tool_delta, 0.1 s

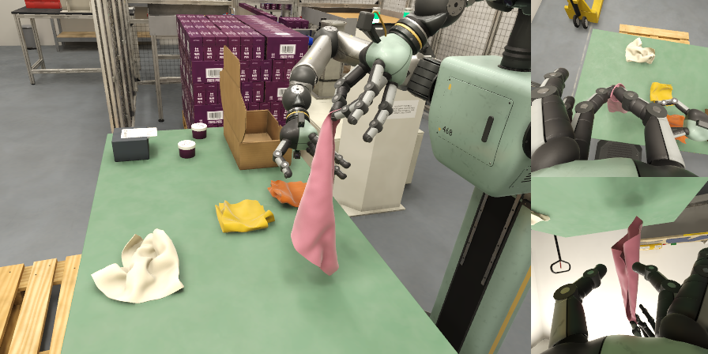R 96 408 776, 1 44 -90, 100 2 2, 37, tips 0 -28 145, 23 103 129, 0 27 146, -23 101 131. L 131 208 629, -66 71 -25, -35 0 94, 0, tips 0 1 142, 23 -77 145, 0 -9 149, -23 -78 145. Base. Camera 587, 2 48 88, 100 -4 0

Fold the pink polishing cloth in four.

R495503512509493504500t500500500i500500500m500500500r500502498 L500500500t500478486i500500500m500544467r500500500 B500500500
